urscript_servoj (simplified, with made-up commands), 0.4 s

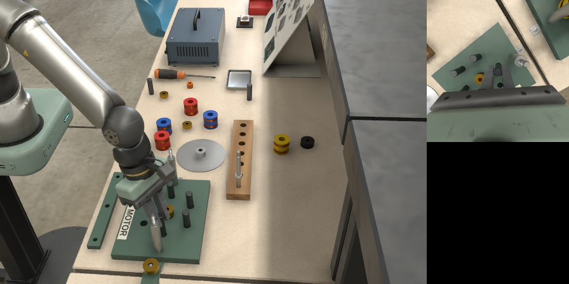R joints 50 34 20 99 -18 35 10, 527 -330 72, 22 -13 -97, -50 -86 0, 15. Torso joints 524. Camera 726 -932 782, -10 76 -64, 99 10 -4
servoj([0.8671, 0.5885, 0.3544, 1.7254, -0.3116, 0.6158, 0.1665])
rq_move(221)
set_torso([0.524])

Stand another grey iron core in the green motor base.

servoj([0.8632, 0.5978, 0.3485, 1.7299, -0.3156, 0.6016, 0.1699])
rq_move(255)
